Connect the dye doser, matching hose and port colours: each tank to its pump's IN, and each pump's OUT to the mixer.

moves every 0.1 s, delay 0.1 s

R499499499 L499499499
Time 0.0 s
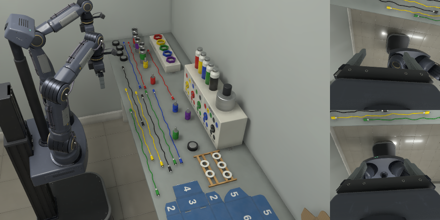C540 R418738587500600500535500406110e387701518 L392731669500600500536500407110e331700629

R499497499 L499497499
R499492499e500492500 L499492499e500492500
R499485499e500483499 L499484499e500483499
R499478499e500478500 L499477499e500478500
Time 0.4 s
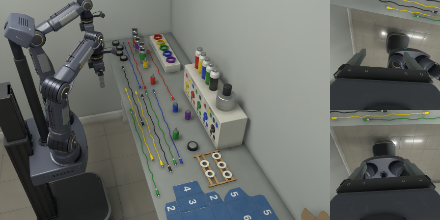C540 R418735587500600500535500406110e387700518 L392728669500600500536500407110e331699629

R499473499e500479502 L499473499e501479503
R499474500e500479502 L499474500e501480503
R499478500e500479500 L499478500e500480501
R499479499e500479499 L499480499e500479500
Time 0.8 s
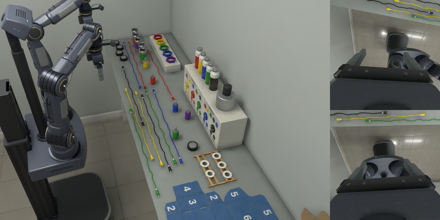C540 R418725587500600500535500406110e387690519 L392717669500600500536500407110e332690630

R499479499e500479499 L499479499e500479500
R499479499e500479500 L499479499e500479500
R499479499e500479500 L499478499e500479500
R499480499e500479500 L499480499e500479500
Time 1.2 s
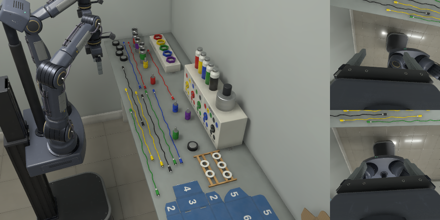C540 R418715587500600500535500406110e387679519 L392708669500600500536500407110e331678630

R499482499e500479499 L499482499e500478498
R499488499e500482498 L499488499e499482496
hold
hold
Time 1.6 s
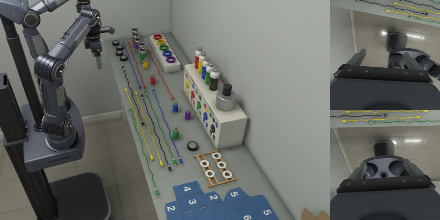C540 R418710587500600500535500406110e387673518 L392702669500600500536500407110e331672629

hold
hold
hold
B501499500
B508496499
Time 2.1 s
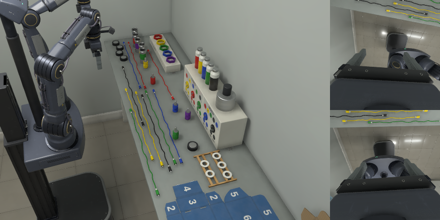C540 R418710587500600500535500406110e387672518 L392703669500600500536500407110e331672629

R500499499 L500499499 B519489497
B531482495
B540476493
B548472491
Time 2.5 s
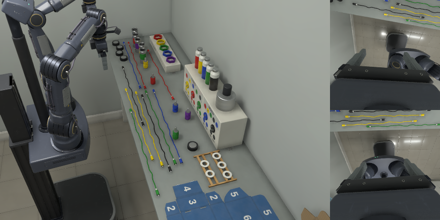C540 R428709585500600500534500406110e395672517 L403702667500600500535500406110e340672628

B553469491
B554469491
B554468491
B551470491
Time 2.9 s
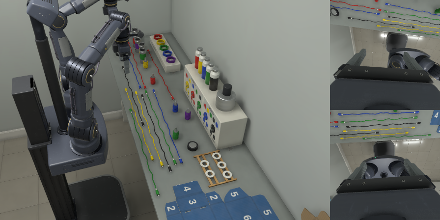C540 R455710578500600500532500405110e418672511 L432702661500600500532500405110e366672624

B545473492
B536479494
B526485496
B515492497
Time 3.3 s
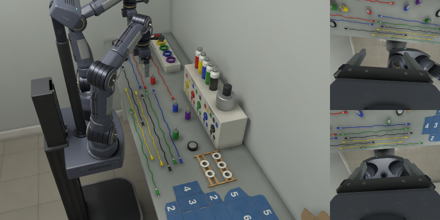C540 R476710572500600500530500405110e439672505 L455702655500600500530500405110e389672619

hold
hold
hold
hold
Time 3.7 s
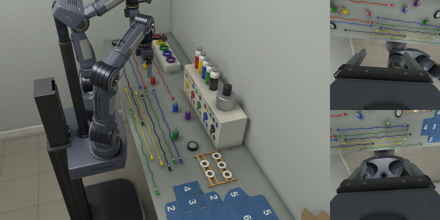C540 R477709571500600500530500404110e443672504 L457702654500600500530500405110e394672618

hold
hold
hold
hold
L499500500
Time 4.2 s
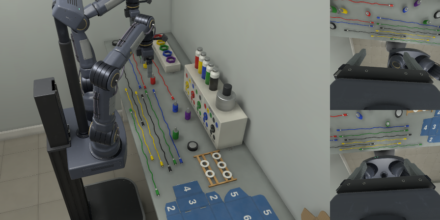C540 R478710571500600500529500404110e443672504 L458702655500600500530500405110e394672618

L500502505500499499500
L500507515500498498500e498501511
L502513527499497496500e496503521
L504521538499496495500e496505529
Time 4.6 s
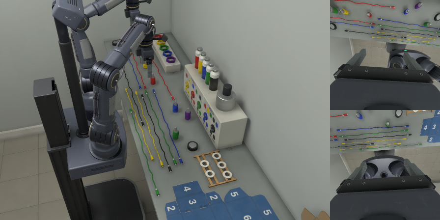C540 R478710571500600500529500404110e443672504 L458705661503600499532498405110e393672623

L506530547499495495500e497508535
L508541552499495496500
L512552554499495496500
L515561552e507517546
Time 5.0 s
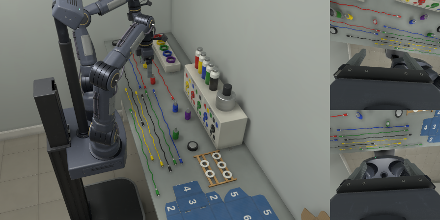C540 R478710571500600500529500404110e443673504 L462723682509600498539494408110e393677641

L517571548500498499500e513520546
L520580541500499501500e519523545
L519583531501501502500e522526541
L519583521502503503500e525527536
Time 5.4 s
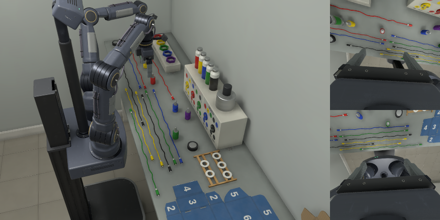C540 R478710572500600500529500404110e443672504 L470756701507600497540494408110e400687660

L517578512502505503500e527526531
L515570505502506503500e526524524
L511561500503506503500e524521518
L508548496502505503500e520517513
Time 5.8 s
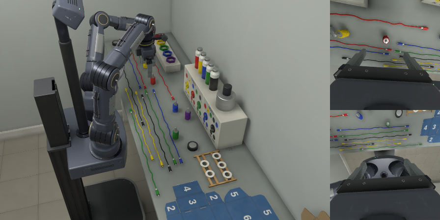C540 R478710571500600500529500404110e443672504 L476784704503600498534497406110e409696670

L506535495501504502500e516513509
L503520496
L501506498501501500500
L499500499
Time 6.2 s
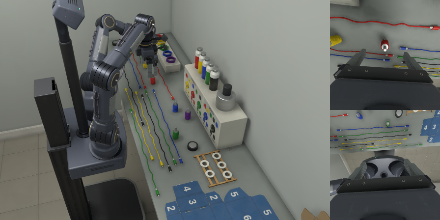C540 R478710571500600500529500404110e443672504 L478797703500600499529499404110e415701674

hold
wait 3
L499498498
L499497498
hold
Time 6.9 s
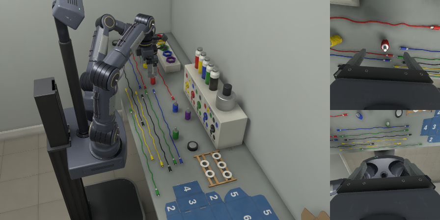C540 R478710571500600500529500404110e443672504 L478797703500600500529500404110e415701674

hold
hold
L499509498500500500460
L499518498500500500460
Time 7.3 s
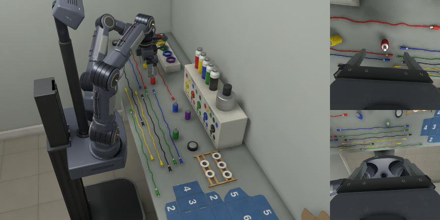C540 R478710571500600500529500404110e443672504 L478797703500600500529500404110e415701674

L499520499500500500460
L500518499
L499515499500500500460
L499512499500500499460
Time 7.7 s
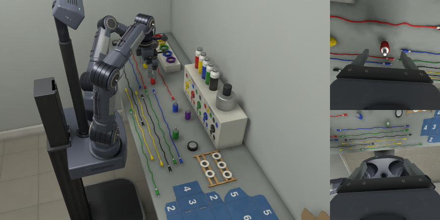C540 R478710571500600500529500404110e443672504 L478806703500600500529500404086e417704676

L499507499501500499460
L499502499501500500472
L500499498
L500498499500500500464
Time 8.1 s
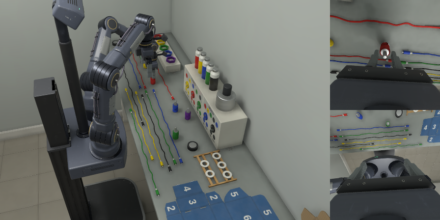C540 R478710571500600500529500404110e443672504 L478809703500600500529500404037e418706677

hold
hold
hold
hold
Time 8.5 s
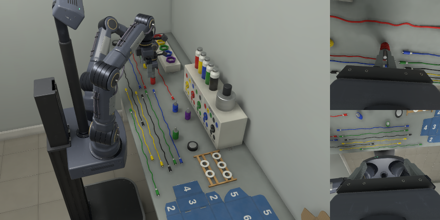C540 R478710571500600500529500404110e443672504 L478809703500600500529500404011e418706677

hold
L500486499
L503473499
L514463499
L526462500
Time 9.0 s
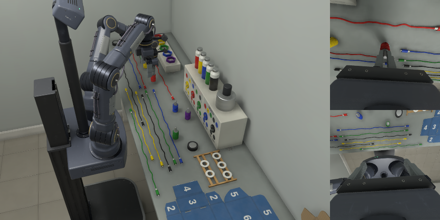C540 R478710571500600500529500404110e443672504 L479802703500600500529500404011e417704675

L540468502
L548480502e533520504
L553490503
L553497503
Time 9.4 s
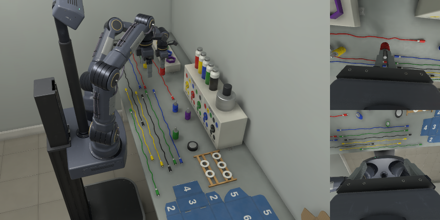C540 R478710571500600500529500404110e443672504 L497790704500600500529500404011e426706675

L555501503
L553507503
L545519502
L532529502
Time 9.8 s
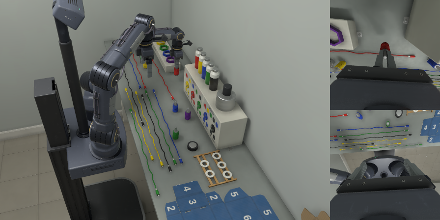C540 R478710571500600500529500404110e443672504 L522794706500600499529500404011e452726671

L517532501
L505529500
L499522501
L498513500
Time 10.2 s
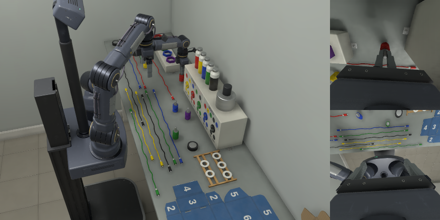C540 R478710571500600500530500404110e443672504 L527806706500600500529500404011e458735670

L499506499
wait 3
L499498499500500500516
hold
hold
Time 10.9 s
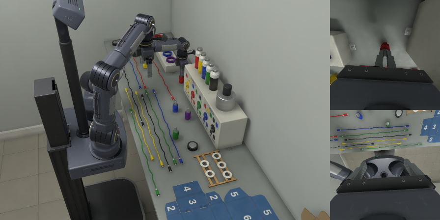C540 R478710571500600500529500404110e443673504 L526809707500600500529500404011e458737671

L499499498
hold
L499499499
L499492499
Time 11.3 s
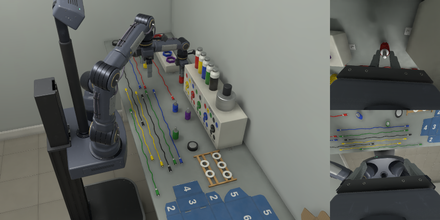C540 R478710571500600500529500404110e443672504 L526809707500600500529500404027e458737671

L499480499
L499466496500500500507
L498457490
L495462477500500500509
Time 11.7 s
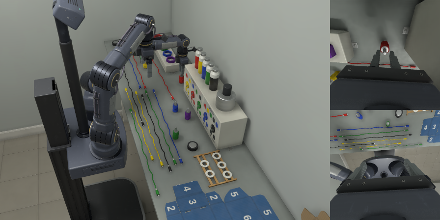C540 R478710571500600500529500404110e443672504 L526801706500600500529500404027e457733670

L492477459e480463500
L490490447e479465499
L490497443
L491500442
